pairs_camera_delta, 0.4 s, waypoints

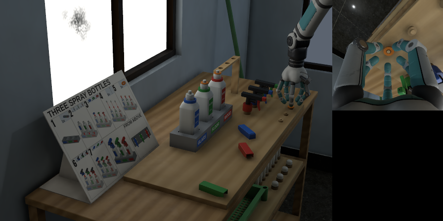R 509 -41 2186, 0 92 40, -80 -24 54, 44, tips 0 -30 146, 28 -9 146, 18 24 146, -17 24 147, -28 -9 147. Base. Camera 882, 1 -92 -40

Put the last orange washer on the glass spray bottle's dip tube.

position x=-3 y=+10 z=+4 rotation rx=+0.2 ry=+0.7 rz=+0.6 grip=+1 thumb thumb_x=+0 thumb_y=+0 thumb_z=+0 index index_x=-1 index_y=+1 index_z=+0 middle middle_x=+0 middle_y=+0 middle_z=+0 ring ring_x=+0 ring_y=+0 ring_z=+0 little little_x=+0 little_y=+0 little_z=+0 | base forward=+0 left=-1 turn_left=+0.0
